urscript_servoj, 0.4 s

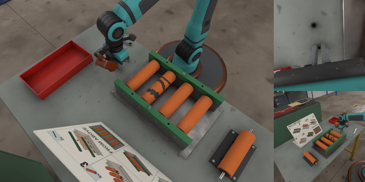R joints -2 -5 115 0 70 -11, 583 18 10, 0 0 -100, -22 98 0, 12. Camera 784 497 650, -27 -43 -86, -83 55 -2
servoj([-0.0332, -0.0937, 2.0157, 0.0051, 1.2135, -0.1904])
rq_move(228)

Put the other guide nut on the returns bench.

servoj([-0.0356, -0.0934, 2.0159, 0.0048, 1.2141, -0.1881])
rq_move(172)
